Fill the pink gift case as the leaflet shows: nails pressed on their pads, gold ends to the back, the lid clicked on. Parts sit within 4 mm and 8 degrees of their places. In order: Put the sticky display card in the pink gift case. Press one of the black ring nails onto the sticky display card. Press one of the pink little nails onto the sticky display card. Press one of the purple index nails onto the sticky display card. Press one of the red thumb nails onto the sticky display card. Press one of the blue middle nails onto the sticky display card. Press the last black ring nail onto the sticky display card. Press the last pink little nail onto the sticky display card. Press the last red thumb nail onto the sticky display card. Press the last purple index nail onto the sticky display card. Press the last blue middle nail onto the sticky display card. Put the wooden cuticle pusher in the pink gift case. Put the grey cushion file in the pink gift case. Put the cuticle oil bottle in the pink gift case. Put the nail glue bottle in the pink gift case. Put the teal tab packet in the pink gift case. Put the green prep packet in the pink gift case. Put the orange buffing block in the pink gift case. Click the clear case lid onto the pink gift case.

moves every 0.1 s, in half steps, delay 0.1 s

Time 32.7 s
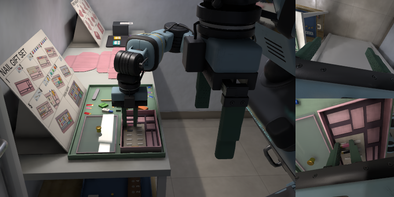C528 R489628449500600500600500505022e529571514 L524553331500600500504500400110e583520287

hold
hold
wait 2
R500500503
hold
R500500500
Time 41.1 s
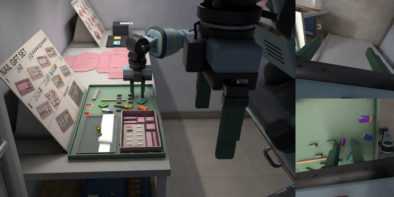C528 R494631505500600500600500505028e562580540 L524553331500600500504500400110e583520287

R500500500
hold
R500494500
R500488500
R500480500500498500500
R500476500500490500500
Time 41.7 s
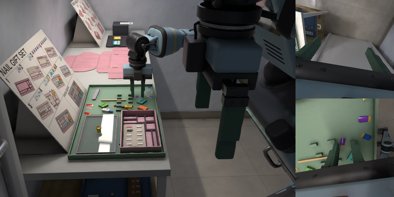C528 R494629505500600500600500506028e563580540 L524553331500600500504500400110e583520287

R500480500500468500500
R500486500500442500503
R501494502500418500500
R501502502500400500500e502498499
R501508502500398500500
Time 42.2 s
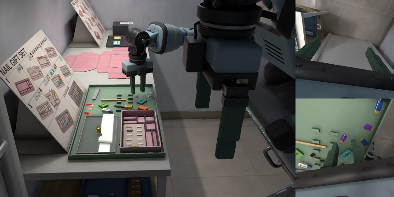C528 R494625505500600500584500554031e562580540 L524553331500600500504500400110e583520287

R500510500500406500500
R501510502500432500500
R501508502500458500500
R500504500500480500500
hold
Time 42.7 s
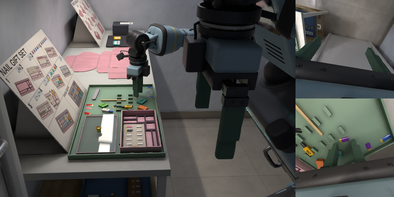C528 R495628505500600500533500594031e563580540 L524553331500600500504500400110e583520287

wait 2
R500502500
R500506500
R500514500
R500518500
R500514500
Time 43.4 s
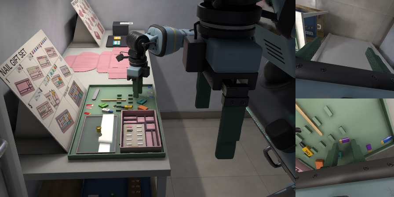C528 R494629505500600500533500595031e563581540 L524553331500600500504500400110e583520287

R500508500
hold
hold
R500500500500500500497
hold
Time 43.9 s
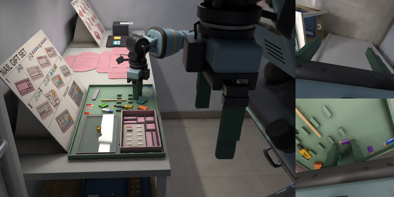C528 R494631505500600500533500594031e563581540 L524553331500600500504500400110e583520287

R500500500500500500497
hold
R500500500500500500497
hold
hold
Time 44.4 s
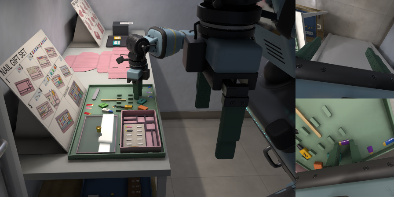C528 R494631505500600500533500594024e563581540 L524553331500600500504500400110e583520287

hold
R500492500
R500484500
R499474496498502501500
R498466486500506500500e495484497 Le500500500
R498462457500518500500
R496464424500534500500
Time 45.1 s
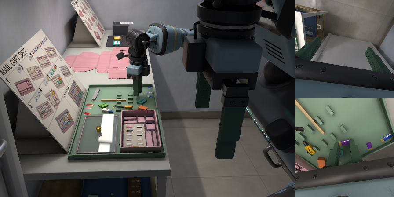C528 R494627505500600499534501594024e562579539 L524553331500600500504500400110e583520287

R493478393500548500500
R491488369500558500500e425468456
R491496357499562498500
R490498356500564500500
R490506356500566500500
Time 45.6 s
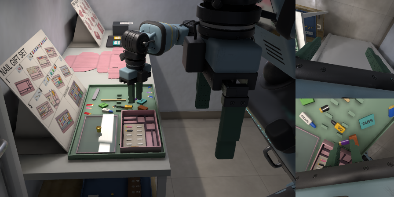C528 R493620474500600500573500568024e545572529 L524553331500600500504500400110e583520287

R490514359499564498500e416474411
R491524366499560498500
R491534379498556501500
R494532413498542501500
R497522447498524501500
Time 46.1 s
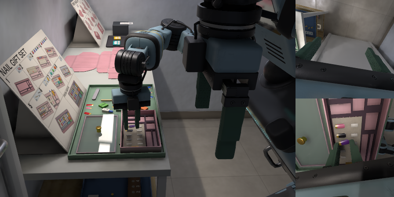C528 R491624439500600500598500522024e523567505 L524553331500600500504500400110e583520287

R496512477498512501500
hold
hold
R500500500
hold
R496504501
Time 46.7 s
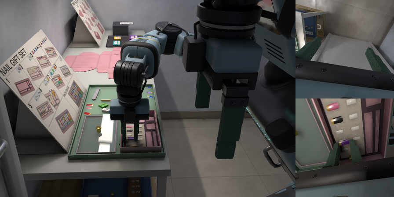C528 R490628429500600500600500505024e520568499 L524553331500600500504500400110e583520287

R494508502
hold
hold
hold
R500500500500500500503
hold
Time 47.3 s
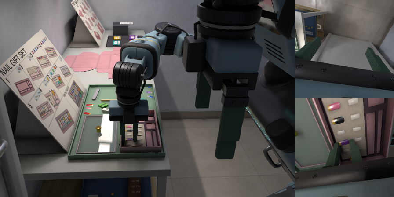C528 R489629429500600500600500505024e520569499 L524553331500600500504500400110e583520287

R500498500
R498494501
R498492504
R501494510
R501498510
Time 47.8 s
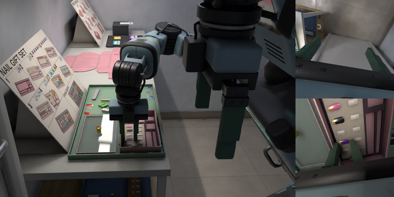C528 R489628429500600500600500505027e520568500 L524553331500600500504500400110e583520287

hold
hold
R500500500
hold
R500500500500500500481
hold
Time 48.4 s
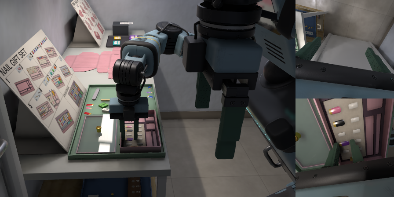C528 R489628430500600500600500505027e521568501 L524553331500600500504500400110e583520287

hold
R500502500
hold
R500502500
R500502500
hold
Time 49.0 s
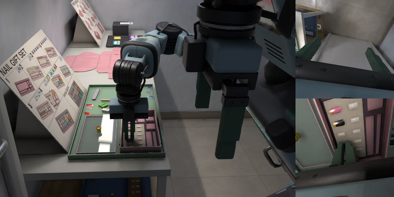C528 R489628430500600500600500505006e521568501 L524553331500600500504500400110e583520287

hold
R500502500
hold
R500504500
R500506500
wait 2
R500498500
R500492500
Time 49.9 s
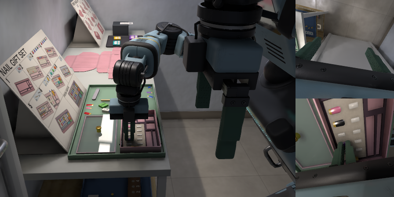C528 R489629430499600500600501505006e520569501 L524553331500600500504500400110e583520287

R500486500
R498484501
R495480504500498500500
R491476511500492500500
R473474531500478500500e509490511
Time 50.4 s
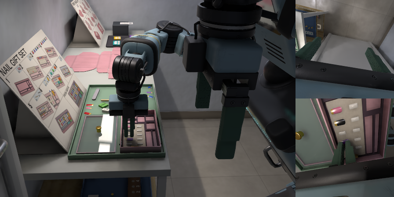C528 R489625431499600500600501506006e521567501 L524553331500600500504500400110e583520287

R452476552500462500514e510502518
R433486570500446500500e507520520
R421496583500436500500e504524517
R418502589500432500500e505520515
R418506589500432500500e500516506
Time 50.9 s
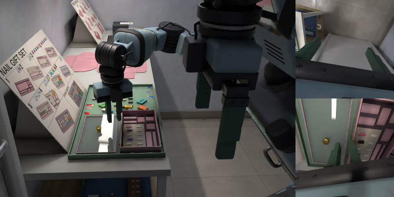C528 R477620444500600499592500539020e523569505 L524553331500600500504500400110e583520287

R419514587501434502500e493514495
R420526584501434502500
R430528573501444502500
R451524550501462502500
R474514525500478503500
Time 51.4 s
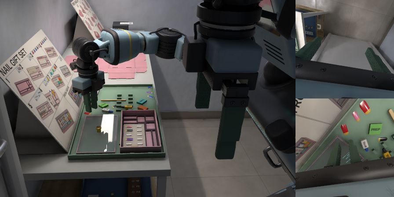C528 R453625469501600499548500588020e521574504 L524553331500600500504500400110e583520287

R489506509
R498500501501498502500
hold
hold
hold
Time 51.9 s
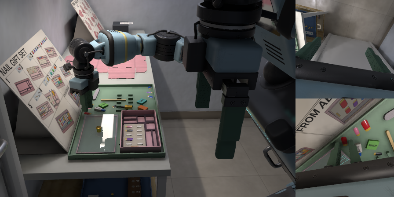C528 R450627473500600500539500592020e520576503 L524553331500600500504500400110e583520287

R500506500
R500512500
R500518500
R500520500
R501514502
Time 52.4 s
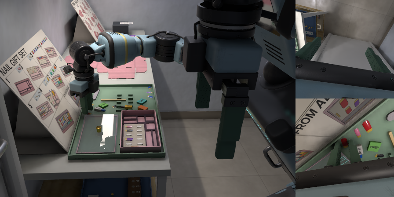C528 R450629472500600500539500592020e520577503 L524553331500600500504500400110e583520287

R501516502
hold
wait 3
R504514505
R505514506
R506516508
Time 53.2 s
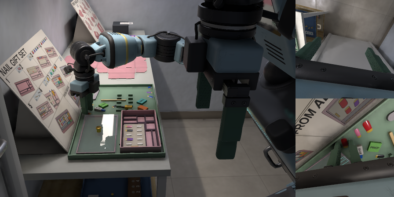C528 R450629473499600499539502592021e520577503 L524553330500600500504500400110e583520287

R509514508
R511514509
R511516509
R511516509
R507504505
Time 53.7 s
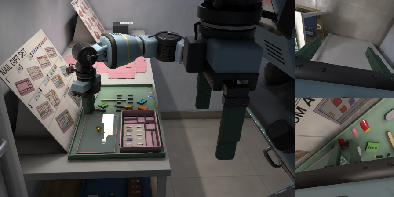C528 R451630474500600499539501592020e522578505 L524553330500600500504500400110e583520287

R507504505
hold
hold
hold
R503504500
R503502500
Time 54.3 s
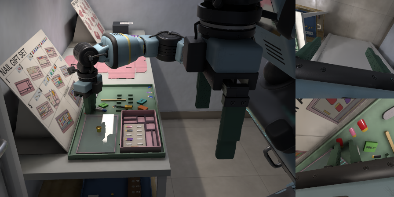C528 R452631474500600499539501592020e522578506 L524553331500600500504500400110e583520287

R506502500
R507502499
R507502499
R506502498
R506502498
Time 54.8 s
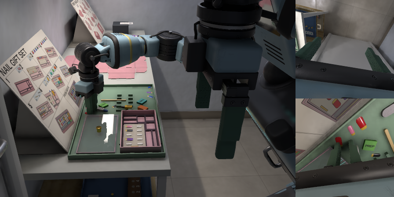C528 R453631474500600500539500592020e523577507 L524553331500600500504500400110e583520287

R507502499
R507502499
R506502498
R506502498
hold
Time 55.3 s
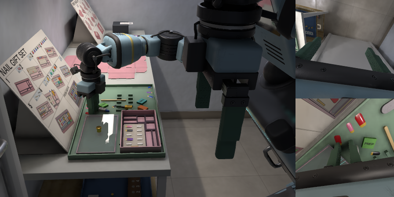C528 R455631474500600500539500592020e524577509 L524553331500600500504500400110e583520287

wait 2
R502498499
R500492500500496500500
R498488501500486500500
R497486500500472500500
R494484500500444500500
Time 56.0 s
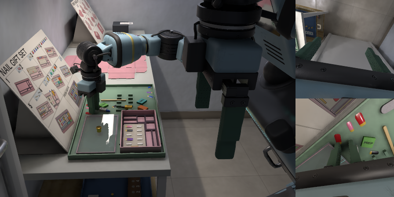C528 R455629474500600500535500594020e524577509 L524553331500600500504500400110e583520287

R493482501500420500510
R493490501500406500500e496490493
R492496499500398500500
R490500501500396500500
R491504502500398500500
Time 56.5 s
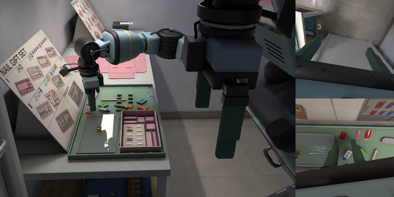C528 R453626474500600500461500592030e523575507 L524553331500600500504500400110e583520287

R493504501500412500500
R496504501500434500500
R497502500500460500500
R500502500500482500500
R500500500
